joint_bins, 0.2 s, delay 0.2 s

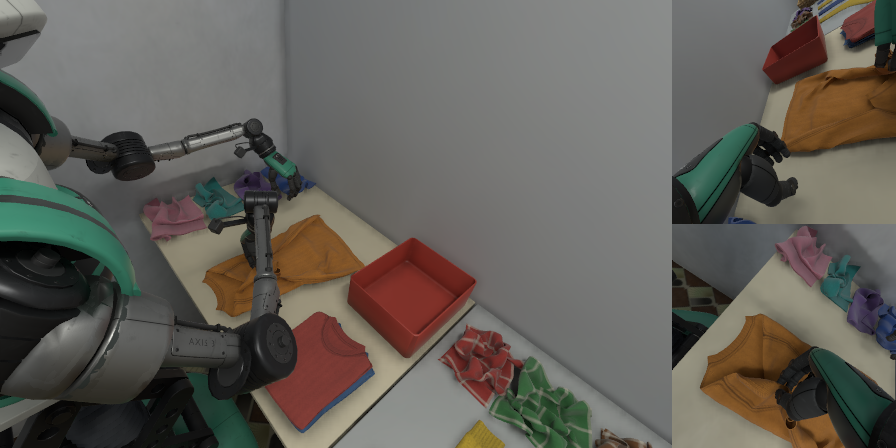R joints 40 13 -60 92 44 -88 -23, 380 34 69, -4 -39 -92, 10 91 -39, 0, tips 16 43 122, 20 58 124, 4 58 124, -13 55 122, -28 57 109. L joints 47 27 -27 58 68 -73 -58, 596 231 107, 0 0 -100, -49 87 0, 30, tips 15 -25 124, 21 -69 125, 4 -70 126, -13 -70 122, -28 -72 109. Torso joints 329. Base. Camera 110 -499 707, 55 54 -63, 74 -67 8

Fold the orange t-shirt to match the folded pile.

128 124 126 122 126 130 128 0 128 128 128 128 128 128 128 128 128 128 128 128 128 128 128 128 128 128 128 128 128 128 80 128 128 128 128 128 128 128 128 128 128 128 128 128 128 128 128 128 128 128
